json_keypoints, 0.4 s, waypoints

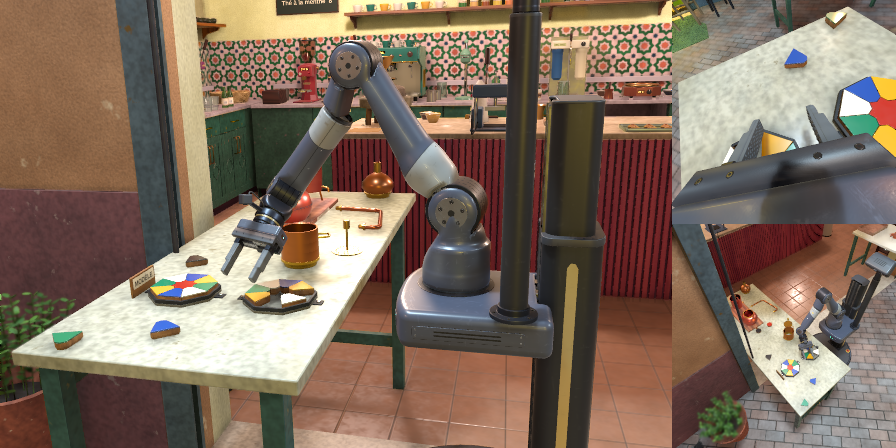R 513 116 879, 24 73 -64, 97 -25 8, 64. Base. Camera -37 1314 1337, 26 -93 -26, -97 -26 -3
{"arm": {"points": [484.3, 28.5, 956.2, 472.9, 126.1, 875.5, 554.0, 105.2, 882.6]}, "base": [0.0, 0.0, 0.000]}

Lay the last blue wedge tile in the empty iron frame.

{"arm": {"points": [505.2, 154.1, 953.0, 539.5, 250.2, 877.2, 602.7, 195.2, 882.5]}}
